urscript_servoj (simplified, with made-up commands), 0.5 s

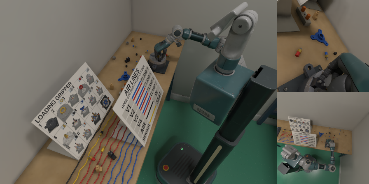R joints 50 62 -45 104 85 -67 -24, 532 -217 101, 4 -4 -100, 57 82 -1, 7, tips 16 30 124, 16 60 125, 7 45 63, -10 43 56, -22 42 51. Torso joints 658. Base. Camera -91 647 884, 47 -49 -73, -72 -69 0
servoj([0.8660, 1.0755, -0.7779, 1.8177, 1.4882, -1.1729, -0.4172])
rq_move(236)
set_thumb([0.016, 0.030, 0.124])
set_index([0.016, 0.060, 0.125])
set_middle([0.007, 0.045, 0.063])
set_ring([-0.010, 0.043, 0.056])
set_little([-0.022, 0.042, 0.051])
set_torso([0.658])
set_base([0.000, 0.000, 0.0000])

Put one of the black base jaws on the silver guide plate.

servoj([0.8639, 1.0757, -0.7786, 1.8192, 1.4863, -1.1724, -0.4157])
rq_move(212)
set_thumb([0.015, 0.024, 0.125])
set_index([0.015, 0.068, 0.125])
set_middle([0.007, 0.044, 0.064])
set_ring([-0.010, 0.043, 0.058])
set_little([-0.022, 0.041, 0.053])
set_base([0.000, 0.000, 0.0003])
